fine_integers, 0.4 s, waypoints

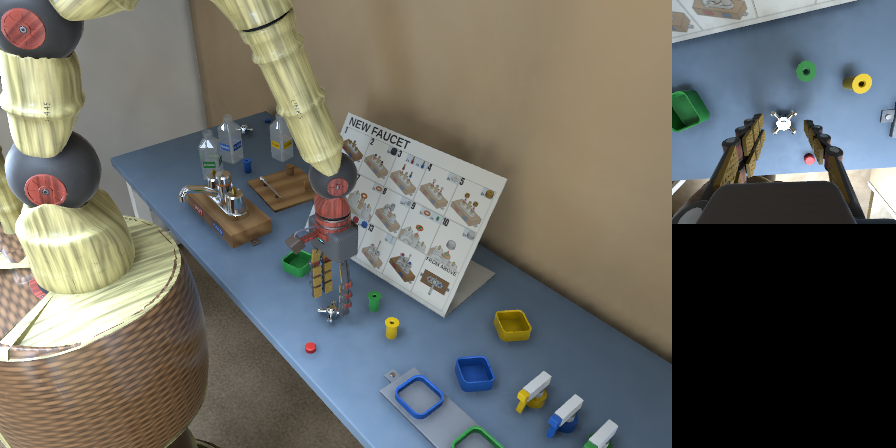R 405 -203 55, -1 0 -100, -7 -100 0, 61. Base. Camera -101 -818 809, 52 62 -59, 77 -64 0
40538,-20278,5467,-31395,1042,97,6096,0,0,0

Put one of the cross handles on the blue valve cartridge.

40407,-19842,2678,-31384,1179,109,4996,-2,3,-2
